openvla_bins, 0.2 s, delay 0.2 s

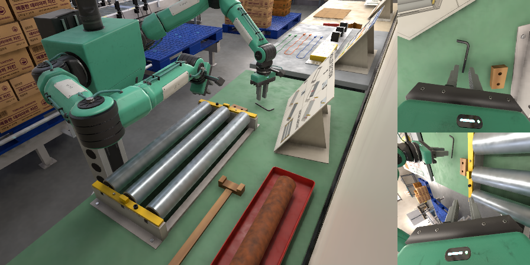R 41 -177 1038, 33 17 93, -24 97 -9, 25. L 297 -171 1248, 6 80 59, -85 36 -39, 25. Base. Camera 1517, -6 -80 -59

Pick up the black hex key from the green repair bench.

128 128 128 128 128 128 59 127 140 136 130 130 129 58 128 128 128
